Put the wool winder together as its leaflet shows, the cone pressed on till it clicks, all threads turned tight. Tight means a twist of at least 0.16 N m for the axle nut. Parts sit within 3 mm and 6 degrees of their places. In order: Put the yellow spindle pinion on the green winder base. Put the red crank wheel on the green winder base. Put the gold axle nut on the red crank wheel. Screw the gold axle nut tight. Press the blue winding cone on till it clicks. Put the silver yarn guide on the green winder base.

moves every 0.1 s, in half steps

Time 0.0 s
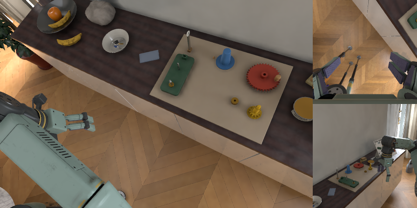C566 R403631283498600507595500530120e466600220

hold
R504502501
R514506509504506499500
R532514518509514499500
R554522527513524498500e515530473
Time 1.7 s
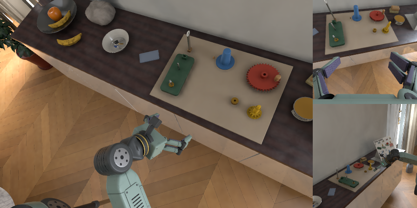C566 R478656288549574547572496431120e467645178

R550510474518522491500e479544466
R536506480513516493500
R518502489506508495500
R506500495
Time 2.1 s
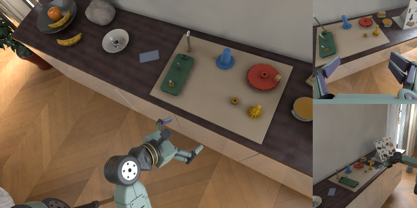C566 R486657283557567547563500423120e464652173

hold
hold
B501499500
B506494501
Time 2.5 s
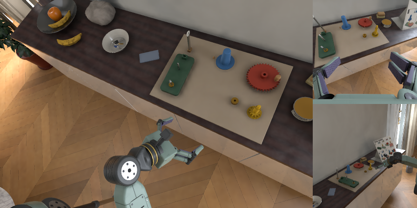C566 R487657283558567547563500422120e464652173

B514487501
B524480502
B531473503
B538467503
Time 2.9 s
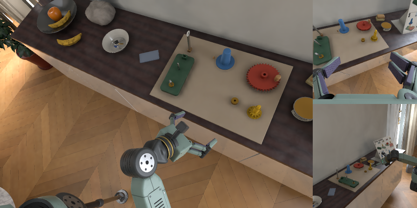C566 R499657288558567547564499423120e475652177

B542463503
B545461504
B546460505
B544461504
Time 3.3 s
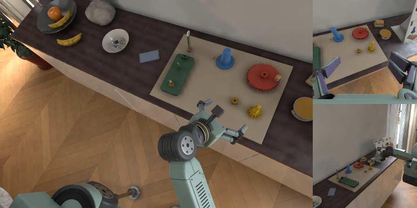C566 R522657298557567548564500424120e498652186

B542463503
B537467503
B533471503
B526478503
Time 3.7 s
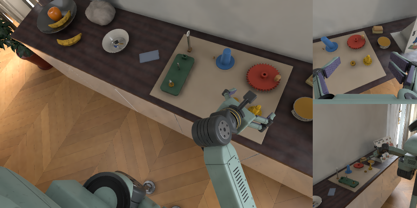C566 R541657306556567548565500424120e519652194

B518485502
B509492501
hold
hold
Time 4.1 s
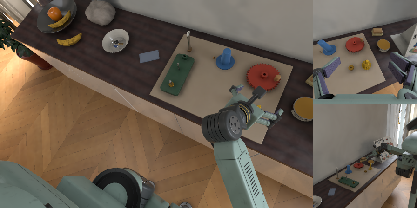C566 R545657308556567548565500424120e526652196

hold
hold
hold
hold
R503512499500500500460
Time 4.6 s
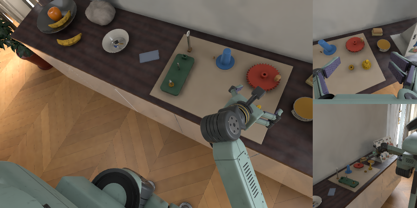C566 R545657307556567548565500424120e525652196

R505526497500500500460
R505534497500500500460
R507534498500500500460
R505534497500500500460
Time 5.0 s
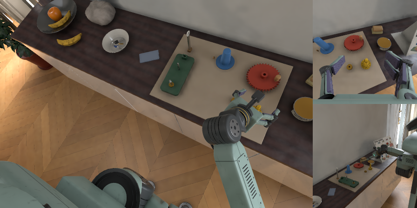C566 R546663307556567548565500424098e524656194

R505534497500500500460
R505534497500500500460
R507536498500500500464
R506536500
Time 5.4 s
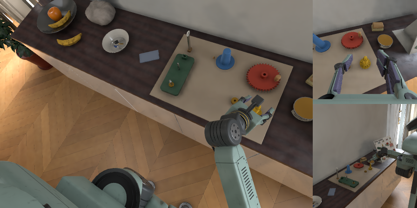C566 R547671307556567548565500424061e521661193

R508534502
R507530504
R505524504
R503514503
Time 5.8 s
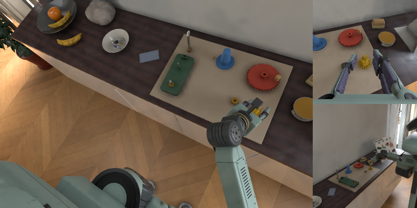C566 R549677307557567548565499424044e520665192

hold
R500500500
hold
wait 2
R503514503
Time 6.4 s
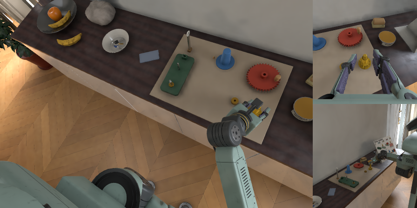C566 R549678307557567548565500424044e520666192

R508530507502502501500
R512540510
R512544510
R510540509
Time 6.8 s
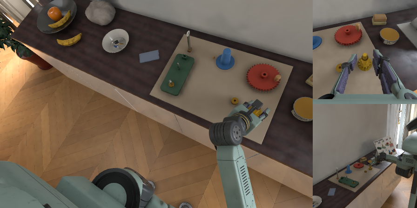C566 R551685309557567548565500424044e519670193

R506528506
R503514503
hold
R500500500
hold
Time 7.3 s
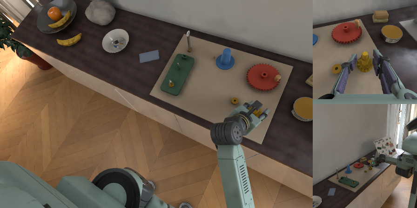C566 R552689310557567548565500424044e518672193

R500500500499500502460
R500500500499500502460
R500500500500500500460
R500500500500500500462
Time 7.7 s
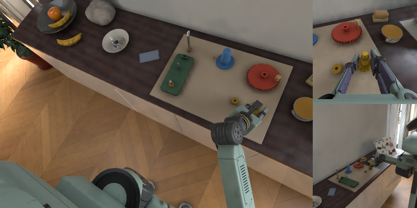C566 R552689310556567548565501424026e518672193

hold
R500500500
hold
hold
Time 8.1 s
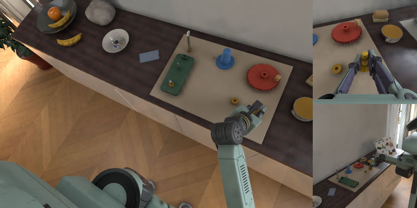C566 R552689310556567548564501424018e518672193

hold
hold
R500484500
R497466501500498500500
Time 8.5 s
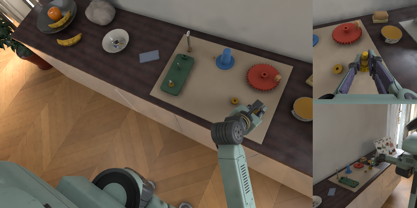C566 R552688310556567548565501424018e518672193

R484452510500496500500
R470446522500492500500
R450450541500486500500e532464533
R432460552500480500500
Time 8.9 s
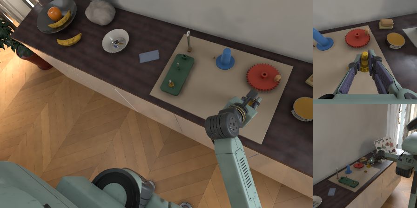C566 R546678315553567551569501428018e523665198

R421464559501478498500
R423466560501478498500
R420466561500478500500
R420468561500478500500
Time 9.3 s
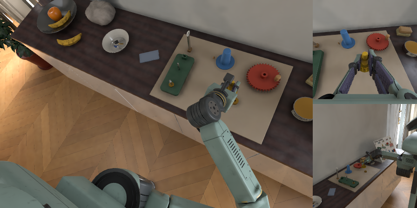C566 R527669329544567560581500441018e530659211

R420472561500476500500
R420474561502476501500
R419476561502478501500
R416480562502476501500
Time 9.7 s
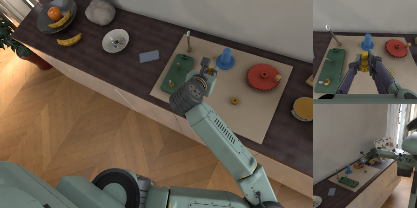C566 R509664342533567567590500456018e535654228

R418484563500476500500
R420486561500476500500
R419486561502478501500e498476581
R418488563502476501500
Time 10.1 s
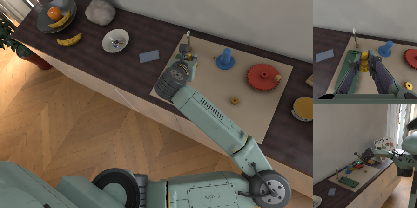C566 R492661356521567571596500472018e536650246

R424490556502478501500
R438494546502482501500
R462506528500488500500
R481516513
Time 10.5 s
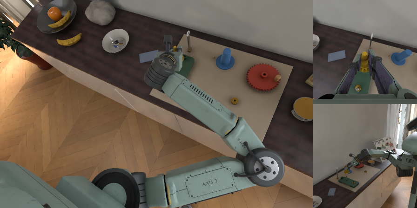C566 R481661364513567573598500483018e534647259

R492514504
hold
hold
hold
R502502501
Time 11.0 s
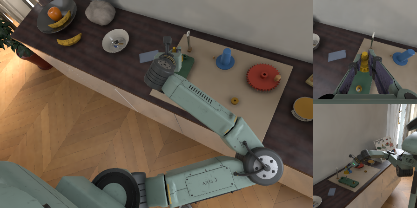C566 R480662365513567573599500483018e534648259

R502508501
R500512500
R501512498
R501510498
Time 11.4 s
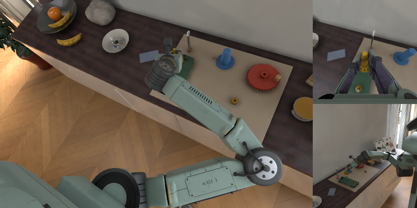C566 R480665365513567573599500483018e534650259

R500510500
R500512500
R500512500
R502512501
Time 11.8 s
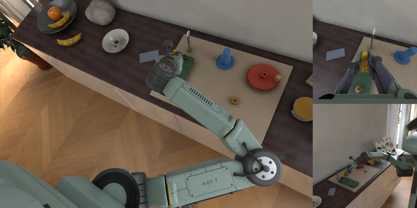C566 R480667365513567573599500483018e534651258

R500512500
R501512498
R501512498
R500512500
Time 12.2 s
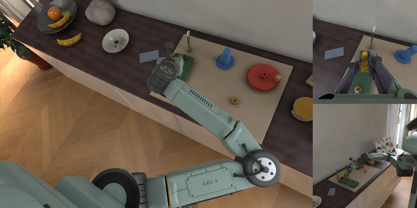C566 R481669364513567573598500483018e534653258

R499510502
R500510500
R500512500
R500514500
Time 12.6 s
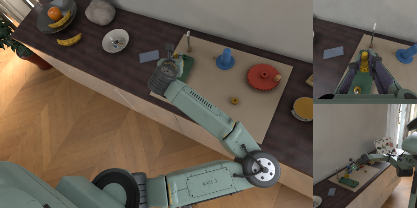C566 R481672365513567573599500483018e534654257

R500512500
R500510500
R500510500
R500512500
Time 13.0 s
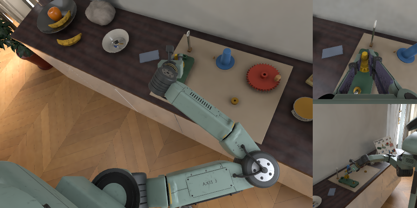C566 R481675365513567573599500483018e534656257

R500512500
R500512500
R500512500
R500512500
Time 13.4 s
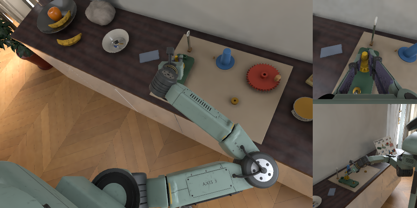C566 R481677365513567573598500483018e534657256

R500512500
R500510500
R500510500
R500512500
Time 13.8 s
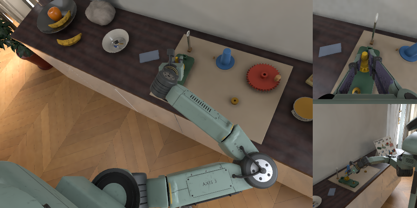C566 R481680365513567573599500483018e534659256

R500512500
R500512500
R500512500
R500512500
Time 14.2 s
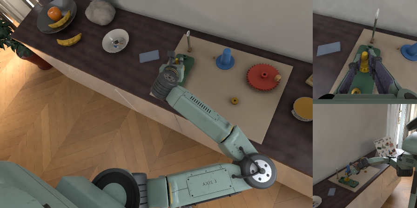C566 R481682365513567573599500483018e533660255

R500510500
R500510500
R500510500
R500506500
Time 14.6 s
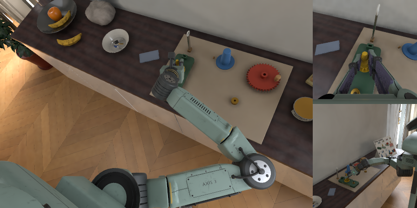C566 R481684365513567573598500483018e533662255

hold
hold
R500502500500500500520
hold
hold
